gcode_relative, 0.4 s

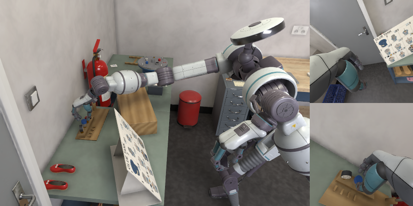R 1039 -40 101, 0 1 -100, 98 -18 0, 33, tips 21 31 153, 34 85 155, 9 85 155. L 417 593 383, 0 0 -100, -97 -26 0, 40, tips 21 -27 153, 30 -88 155, 6 -88 154. Base. Camera 721 1152 1006, -8 -83 -56, -100 7 3

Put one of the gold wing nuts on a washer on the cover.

T1 G91 G1 X-0.4 Y-0.1 Z0.5 A0.0 B0.0 C0.0 S37.3
T1 M100 (thumb) -0.3 -7.1 2.0
T1 M100 (index) -1.0 9.9 2.0
T1 M100 (middle) -0.5 -8.6 -6.0
T2 G91 G1 X0.0 Y0.0 Z0.0 A0.0 B0.0 C0.0 S40.6
